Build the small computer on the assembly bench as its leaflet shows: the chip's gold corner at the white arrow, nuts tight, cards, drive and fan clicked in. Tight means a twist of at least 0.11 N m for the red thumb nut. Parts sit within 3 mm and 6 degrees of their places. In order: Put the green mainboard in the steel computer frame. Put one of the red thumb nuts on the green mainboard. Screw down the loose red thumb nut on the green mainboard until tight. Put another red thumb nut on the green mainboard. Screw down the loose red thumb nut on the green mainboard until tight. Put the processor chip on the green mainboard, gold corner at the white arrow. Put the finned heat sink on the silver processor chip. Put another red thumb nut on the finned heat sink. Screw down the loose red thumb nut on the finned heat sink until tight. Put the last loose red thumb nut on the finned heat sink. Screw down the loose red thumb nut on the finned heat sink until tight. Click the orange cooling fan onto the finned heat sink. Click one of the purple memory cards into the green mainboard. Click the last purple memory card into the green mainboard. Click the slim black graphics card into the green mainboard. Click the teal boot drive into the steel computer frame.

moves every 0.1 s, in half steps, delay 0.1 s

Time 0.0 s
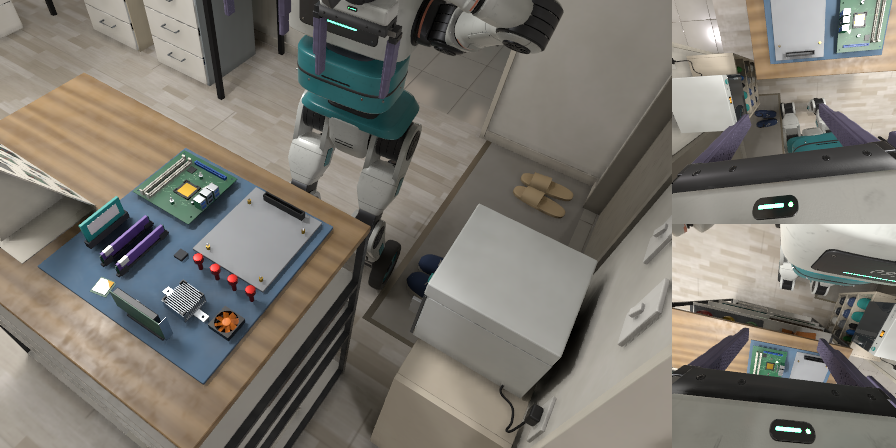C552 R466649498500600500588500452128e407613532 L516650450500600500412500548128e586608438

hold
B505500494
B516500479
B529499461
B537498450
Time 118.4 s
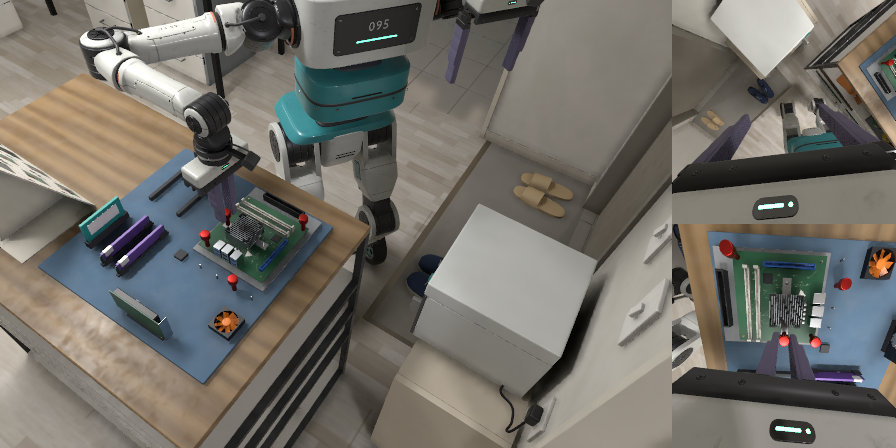C552 R454711414500600500430500429018e397649463 L582650463500600500407500463128e636608510

R501498497498616501500
R501498497498616501500
R501498497498616501500
R501498497498616501500
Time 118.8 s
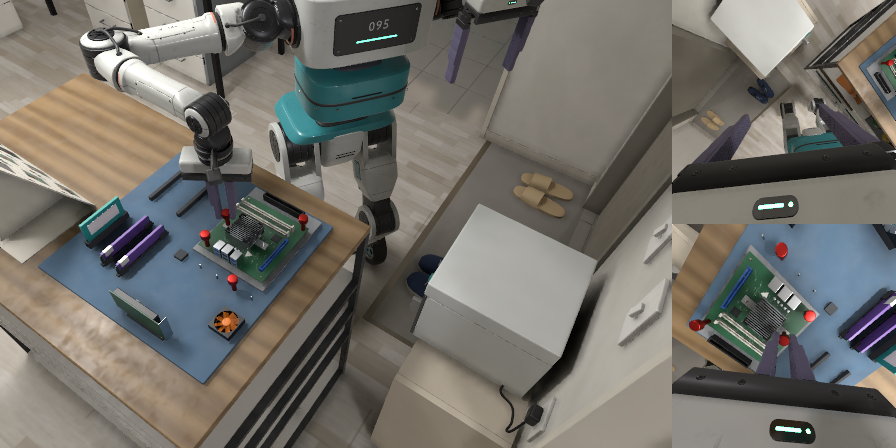C552 R454711414500600501400500509018e397649463 L582650463500600500407500463128e636608510

R501498497498616501500
R499498498498618501500
R499498498500618500500
R499498498500616500500
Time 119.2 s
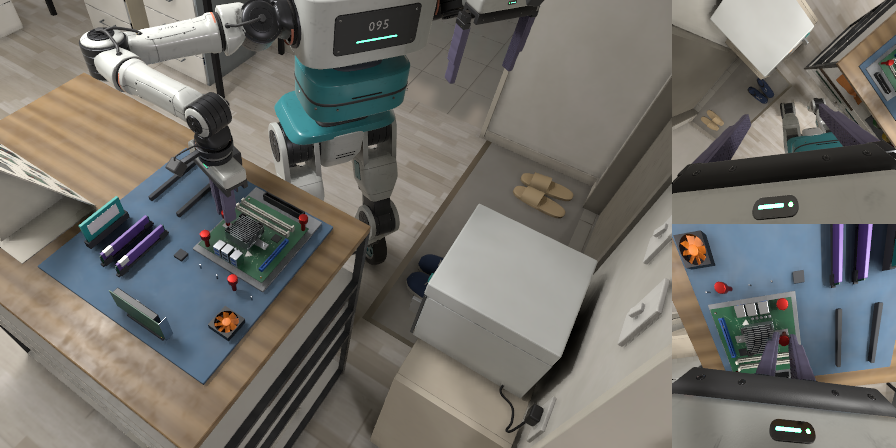C552 R454711414500600500445500583018e397649463 L582650463500600500407500462128e636608510

R499498498498616501500
R499498498500608500514
R499498498500568500509
hold
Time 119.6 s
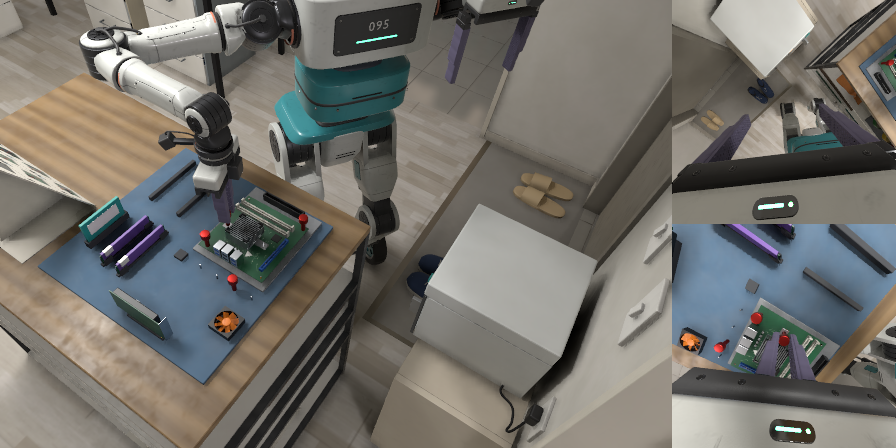C552 R454711414500600500527500596018e397649463 L582650463500600500407500462128e636608510

R500500500
hold
hold
hold
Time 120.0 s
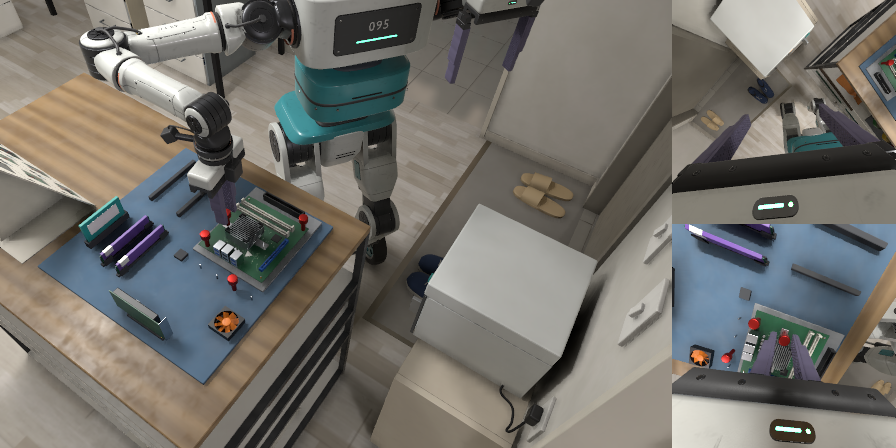C552 R454711414500600500537500593027e397649463 L582650463500600500407500463128e636608510

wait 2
R500500500500452500500
R500500500500402500500
R500500500500386500500
R500500500500384500500
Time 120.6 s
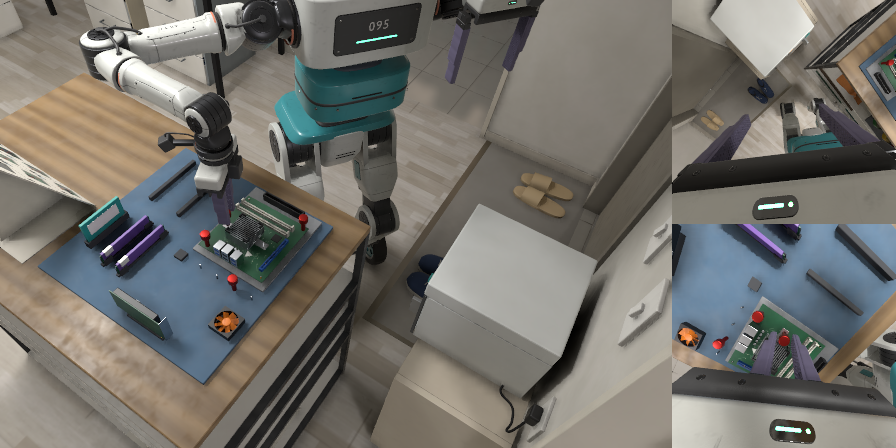C552 R454711414500600500501500600027e397649463 L582650463500600500407500462128e636608510

R500500500500384500500
R500500500498384501500
R499500498498384501500
R500500500500384500500
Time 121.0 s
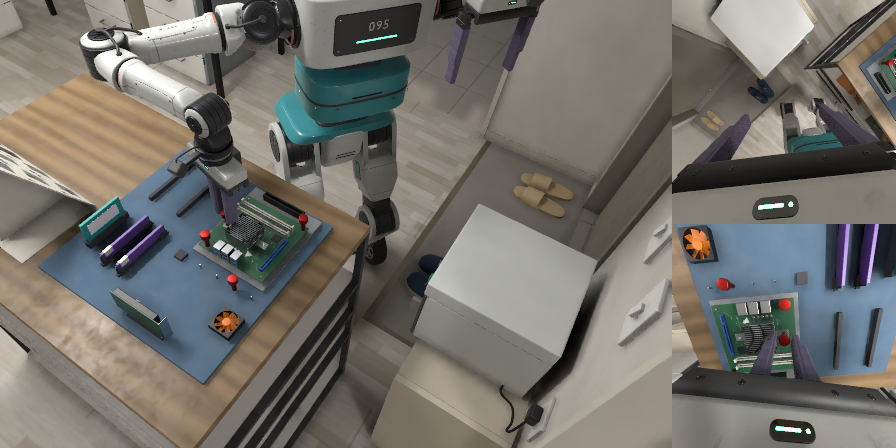C552 R454711414500600500424500564027e397649463 L582650463500600500407500462128e636608510

R500500500500384500500
R500500500500384500500
R500500500500384500500
R500500500500384500500
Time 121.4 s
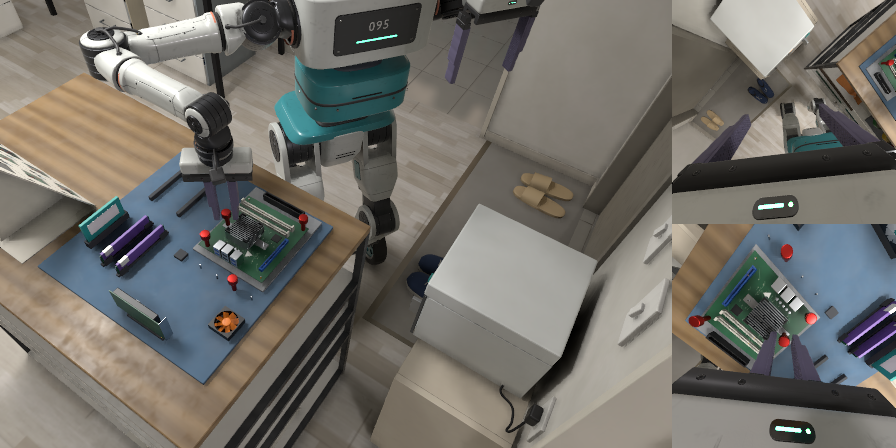C552 R454711414500600500402500482027e397649463 L582650463500600500407500462128e636608510

R500500500500384500500
R500500500500384500500
R500500500500382500500
R500498500500382500500
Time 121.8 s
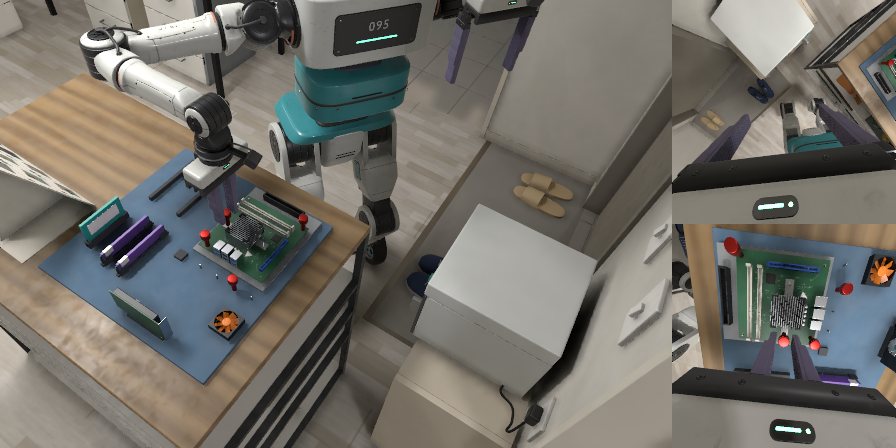C552 R454711414500600500452500412027e397649463 L582650463500600500407500462128e636608510

R500500500500384500500
R500500500500384500500
R500500500500384500500
R498500501501384502500
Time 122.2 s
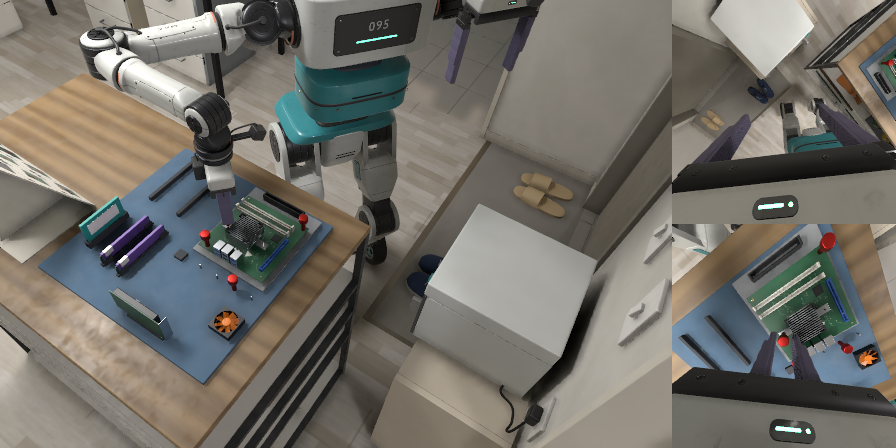C552 R454711414500600500538500408027e397649463 L582650463500600500407500463128e636608510

R498500501501384502500
R500500500500384500500
R502500499500384500500
R500500500500384500500
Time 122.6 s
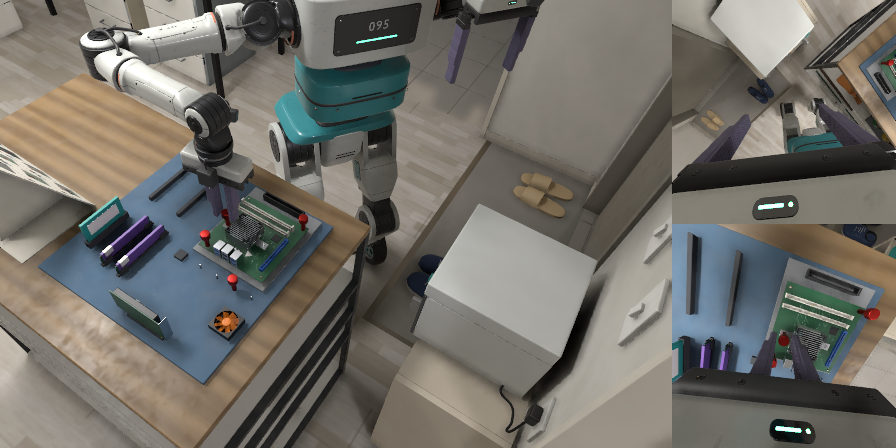C552 R454711414500600500596500471027e397649463 L582650463500600500407500463128e636608510

R500500500500384500500
R500500500500392500473
R500500500500434500500
R500500500500478500500
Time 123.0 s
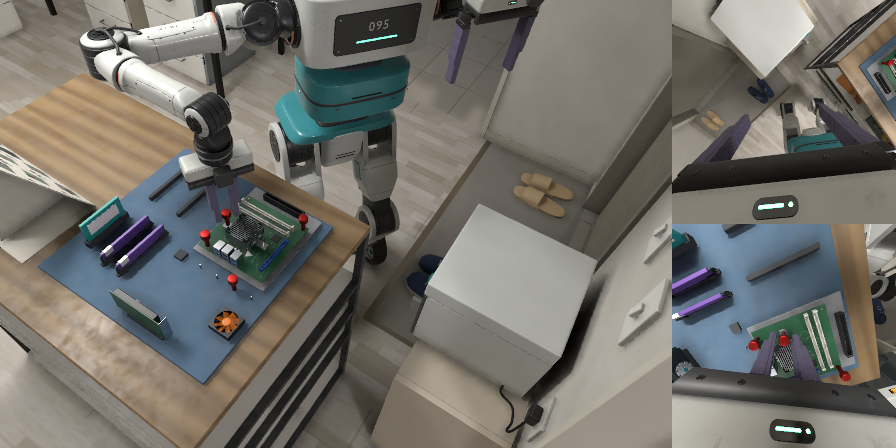C552 R454711414500600500584500554027e397649463 L582650463500600500407500463128e636608510

hold
hold
hold
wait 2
R500500500500548500500
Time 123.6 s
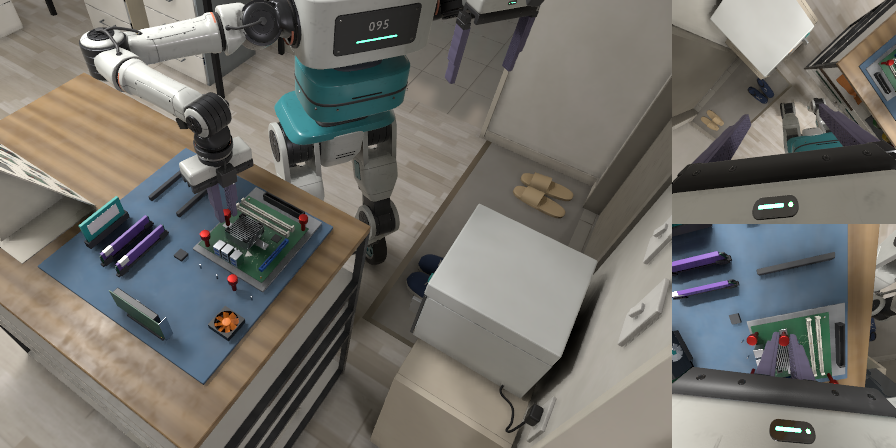C552 R454711414500600500579500562018e397649463 L582650463500600500407500462128e636608510

R500500500500598500500
R500500500500614500500
R500500500500616500500
R500500500500616500500
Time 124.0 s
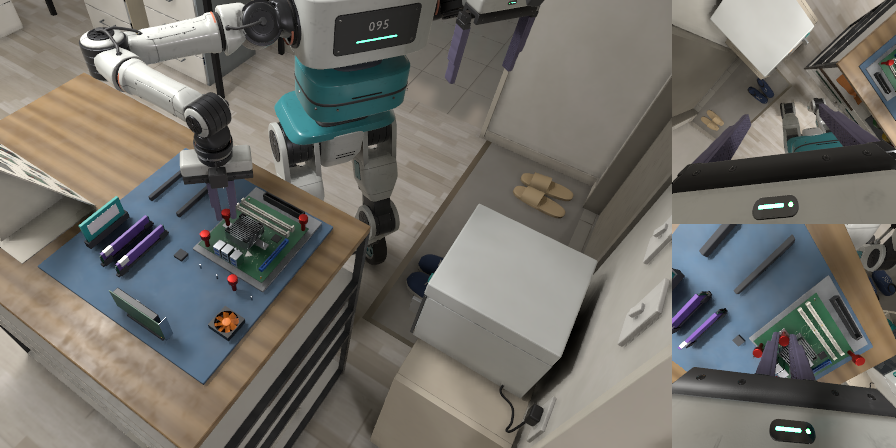C552 R454711414500600500600500508018e397649463 L582650463500600500407500463128e636608510

R500500500500616500500
R500500500500616500500
R502500499500616500500
R502500499500616500500
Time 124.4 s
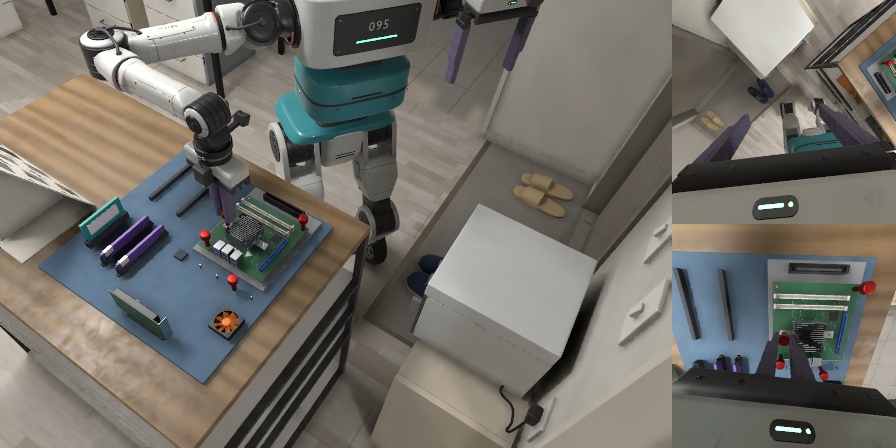C552 R454711414500600500569500428018e397649463 L582650463500600500407500463128e636608510

R502500499500616500500
R502500499500616500500
R502500499500616500500
R502500499499618498500
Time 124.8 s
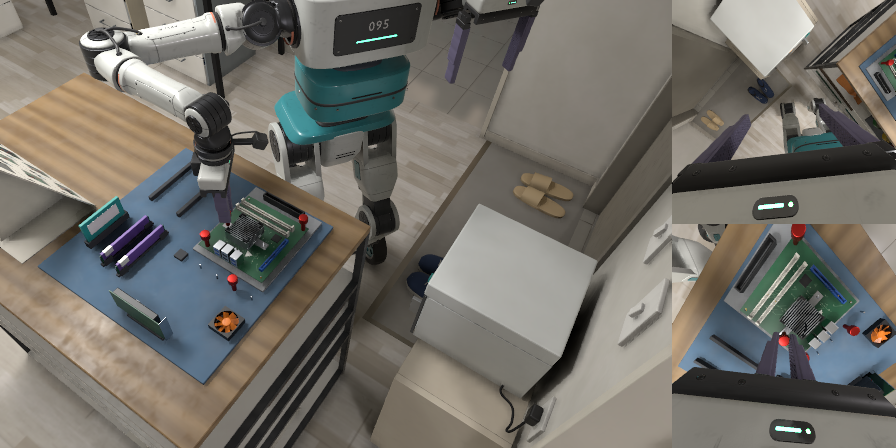C552 R454711414500600500488500401018e397649463 L582650463500600500407500463128e636608510

R502500499499618498500
R502500499500616500500
R501500497500616500500
R501500497500616500500
